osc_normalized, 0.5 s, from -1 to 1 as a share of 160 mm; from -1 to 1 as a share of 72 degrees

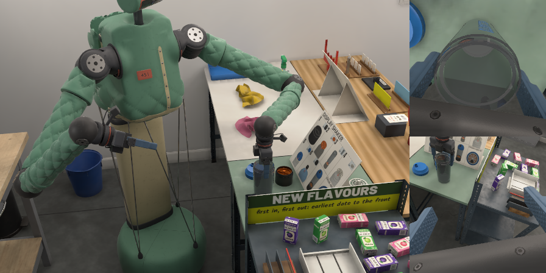R 690 -290 1290, 23 87 -44, 92 -5 39, 110. L 647 237 945, 0 1 -100, 89 -46 0, 91. Base. Camera 1849 -757 2074, -73 43 -53, 53 85 -4

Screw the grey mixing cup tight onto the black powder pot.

[-0.006, 0.454, -0.250, 0.005, 0.066, 0.026, -1.00, -0.035, 0.180, 0.416, -0.005, -0.005, 0.180, -0.54, 0.000, 0.001, 0.001]
